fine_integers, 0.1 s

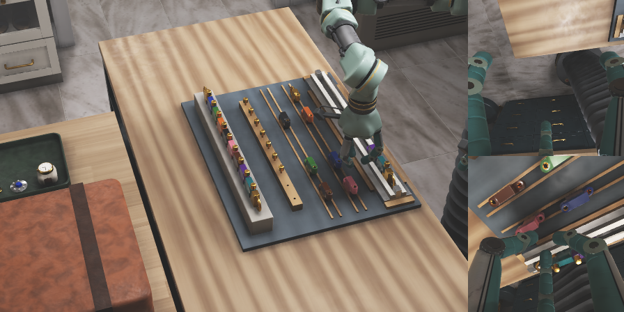R 481 -213 974, -1 0 -100, -99 -14 1, 23, tips 0 -21 146, 16 9 146, -17 9 146. L 519 153 1176, 0 0 -100, 0 -100 0, 142, tips 0 82 147, 71 -41 147, -71 -41 147. Base. Camera 1487 592 2136, -46 -57 -67, -77 64 -2
48128,-21313,97366,23670,-20644,-130,2304,0,-2074,14634,1631,925,14619,-1662,934,14583,51905,15327,117557,31416,-4,-7,14210,0,8201,14657,7109,-4106,14653,-7109,-4105,14653,0,0,0

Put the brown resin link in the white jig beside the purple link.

53821,-21717,95610,23698,-20675,-43,2761,0,-2196,14630,1843,1061,14645,-1873,1046,14595,51973,15324,117509,31411,1,-6,14210,0,8202,14656,7109,-4106,14653,-7109,-4105,14653,-4,-10,-3
